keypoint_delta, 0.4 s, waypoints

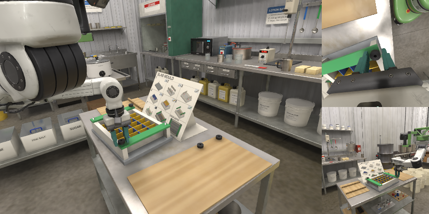R -195 418 647, 0 100 0, -88 0 -48, 38. Base. Camera 526, -3 39 92, 100 7 0

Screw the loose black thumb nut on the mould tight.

R500500500467500527533500473 B500500500
